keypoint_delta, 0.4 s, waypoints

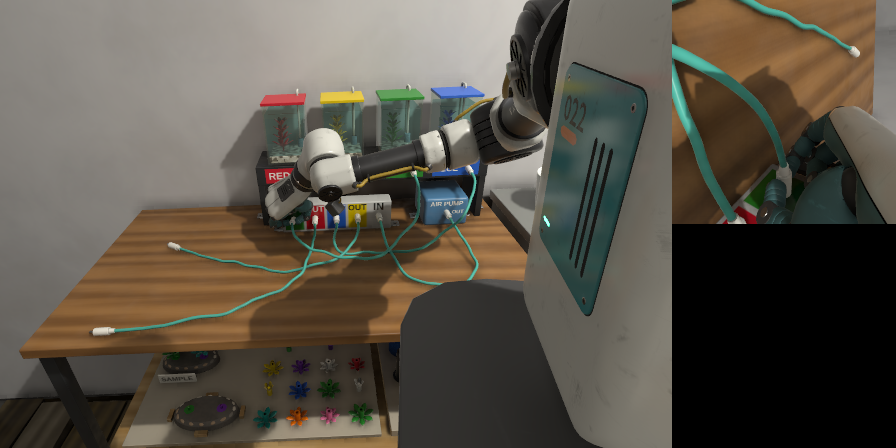R -115 434 814, 5 78 62, -94 25 -24, 0, tips 24 36 105, 19 56 107, 7 45 63, -10 44 56, -22 42 50. Base. Camera 466, -2 48 88, 100 4 0

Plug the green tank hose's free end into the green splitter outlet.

R503501507502498502502498502t497521486i506477483m500500500r500500500l501500501 B500500500
